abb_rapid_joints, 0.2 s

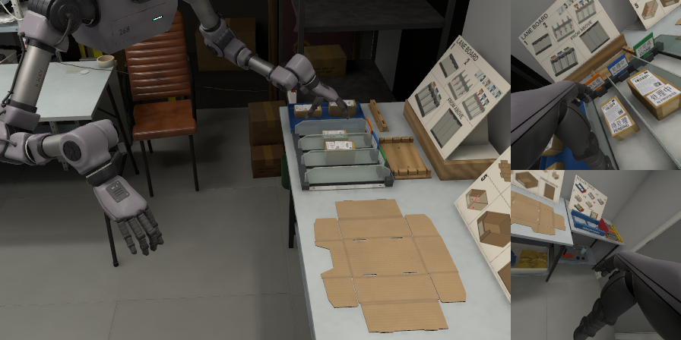R joints -2 40 120 31 -75 20, 468 -407 270, 0 0 -100, 100 0 0, 96, tips 15 -12 123, 26 105 124, 5 106 125, -16 106 122, -40 102 103. L joints -15 32 97 2 -56 56, 398 512 103, 1 -1 -100, -76 -65 0, 96, tips 11 23 119, 28 -123 115, 5 -118 124, -17 -118 117, -41 -108 99. Torso joints 612. Base. Camera 1181 -862 1016, -51 62 -59, 78 62 -2
T_ROB_R: MoveAbsJ [-2.1,40.4,119.9,31.4,-75.4,19.5], vmax, fine, tool0;
T_ROB_R: g_MoveTo 96.0;
T_ROB_R: Set_thumb [15.0,-12.1,123.1];
T_ROB_R: Set_index [25.9,105.4,124.4];
T_ROB_R: Set_middle [5.0,106.3,125.3];
T_ROB_R: Set_ring [-16.1,106.2,121.7];
T_ROB_R: Set_little [-39.7,102.0,103.2];
T_ROB_L: MoveAbsJ [-14.5,32.2,96.6,1.6,-55.9,56.0], vmax, fine, tool0;
T_ROB_L: g_MoveTo 96.0;
T_ROB_L: Set_thumb [11.3,22.5,118.5];
T_ROB_L: Set_index [27.8,-122.7,115.5];
T_ROB_L: Set_middle [5.0,-118.2,123.5];
T_ROB_L: Set_ring [-17.3,-118.0,117.3];
T_ROB_L: Set_little [-41.0,-107.9,99.3];
Set_torso [611.6];
Set_base [0.0,0.0,0.0];

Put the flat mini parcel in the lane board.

T_ROB_R: MoveAbsJ [-2.2,40.3,120.0,31.2,-75.5,19.5], vmax, fine, tool0;
T_ROB_R: Set_thumb [15.0,-12.0,123.1];
T_ROB_L: MoveAbsJ [-24.1,41.0,98.1,4.6,-49.8,64.2], vmax, fine, tool0;
T_ROB_L: Set_thumb [11.2,22.8,118.6];
T_ROB_L: Set_middle [5.0,-117.4,123.1];
T_ROB_L: Set_ring [-17.1,-118.1,117.4];
T_ROB_L: Set_little [-41.2,-107.2,99.8];
Set_base [0.2,0.0,0.0];
